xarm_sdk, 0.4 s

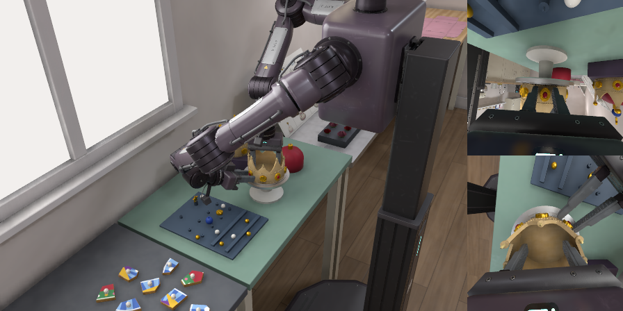R 351 8 120, 0 -1 -100, 93 38 -1, 70. L 381 75 105, -36 -84 -41, 92 -40 0, 28. Base. Camera -296 1084 966, 49 -68 -54, -83 -56 -5
right.set_servo_cartesian([351.1, 7.6, 119.5, -179.7, 0.4, 112.1])
right.set_gripper_position(544)
left.set_servo_cartesian([381.3, 74.6, 105.2, 179.6, 65.9, 66.0])
left.set_gripper_position(218)
base.move(0.0, 0.0, 0.0)

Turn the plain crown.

right.set_servo_cartesian([351.3, 7.0, 119.4, -179.6, 0.2, 111.7])
left.set_servo_cartesian([392.9, 103.7, 96.7, 201.1, 53.4, 92.4])
left.set_gripper_position(241)
base.move(0.1, 0.0, 0.0)
